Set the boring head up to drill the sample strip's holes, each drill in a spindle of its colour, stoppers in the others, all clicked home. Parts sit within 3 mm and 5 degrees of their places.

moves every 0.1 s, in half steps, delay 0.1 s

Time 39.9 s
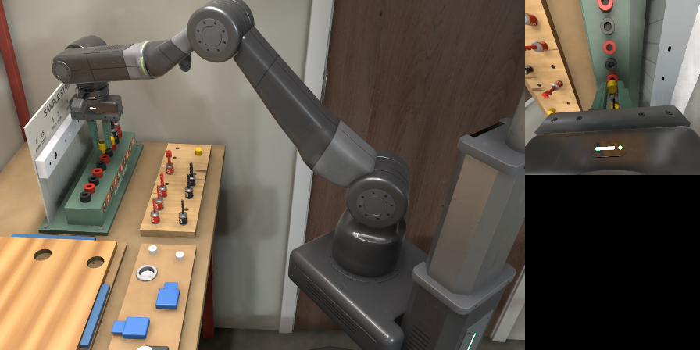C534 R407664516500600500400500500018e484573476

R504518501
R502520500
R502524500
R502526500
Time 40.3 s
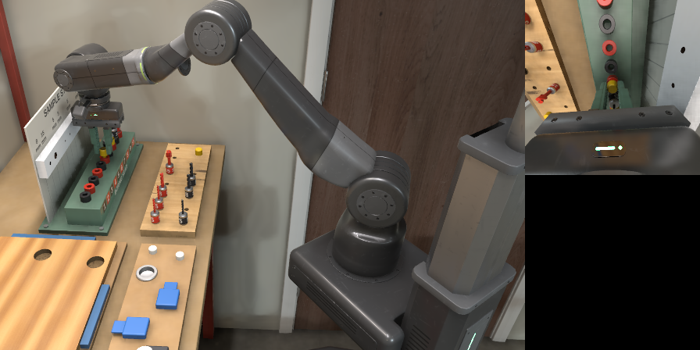C534 R407668516500600500400500500018e483574477

R504528501
R504530501
R504528501
R504518501
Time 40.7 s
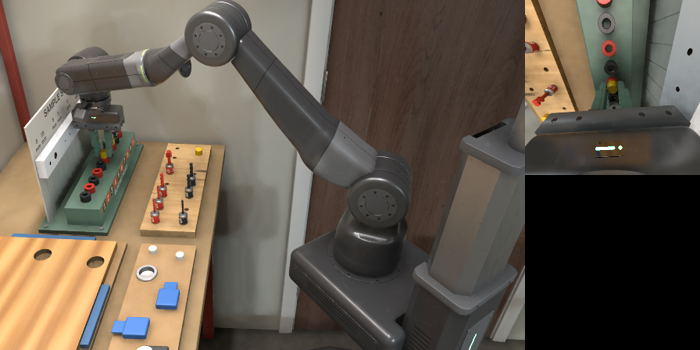C534 R407670516499600500400499500018e483575477

R504506501
R504500501
R504494501
hold
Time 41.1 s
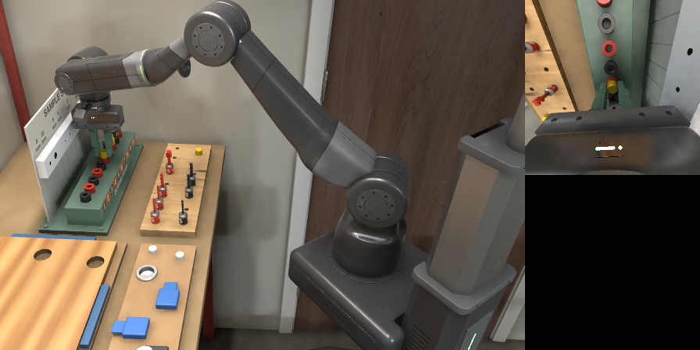C534 R407670516500600500400500500018e483575477

R504492501
hold
hold
R504492501500502500518
hold
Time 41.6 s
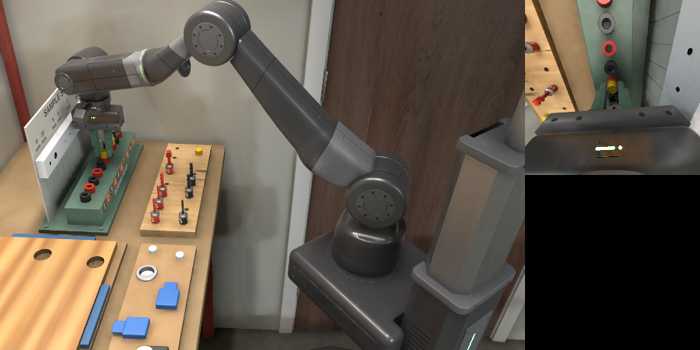C534 R407670516500600500400500500018e483575477

R502492500500500500500
hold
hold
R504500499
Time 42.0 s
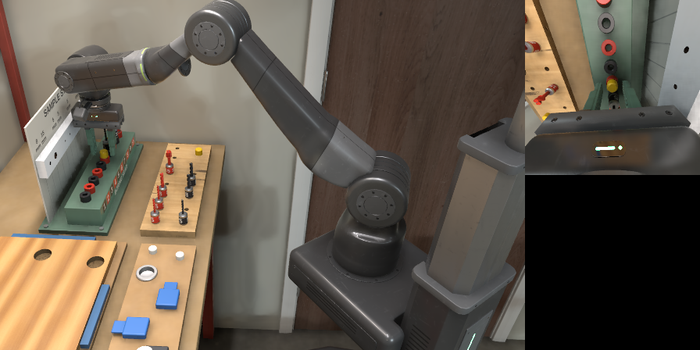C534 R407669516500600500400500500036e483574477

R504490499
R504470499
R521460485
R551468460
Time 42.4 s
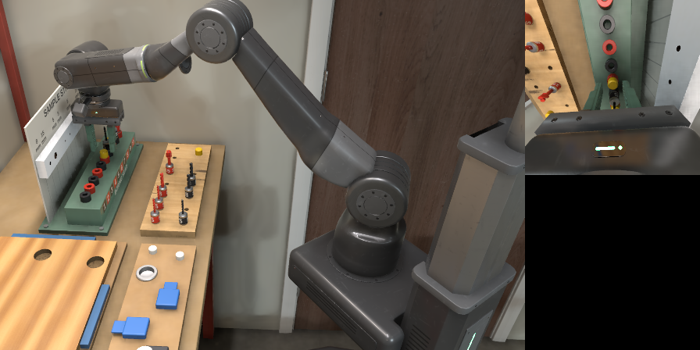C534 R408665516500600500400500501036e484573476

R575480440
R582494435
R584502435
R584506435
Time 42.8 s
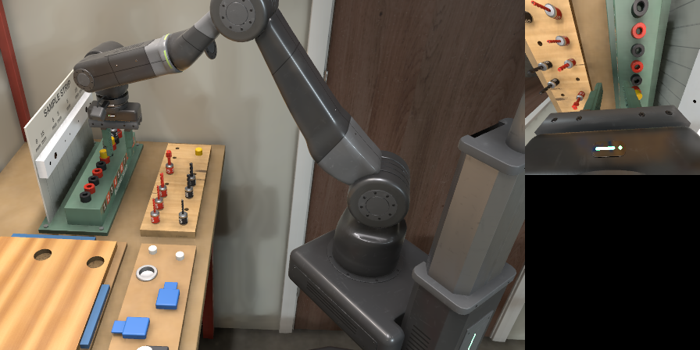C534 R423663504500600500400500500036e495560470

R584504433
R586504433
R586504433
R584506435
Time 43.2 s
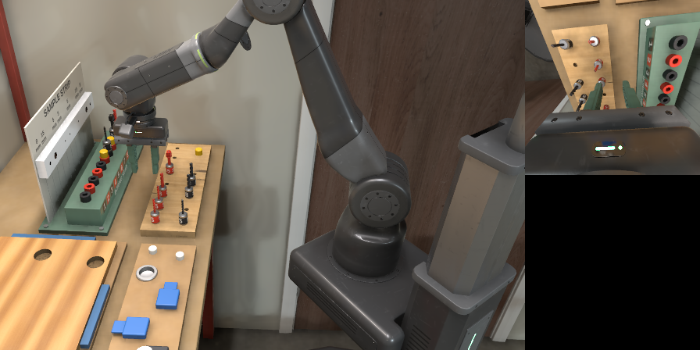C534 R441664489500600500400500500036e508550462

R582506437
R579504438
R565502448
R546502465
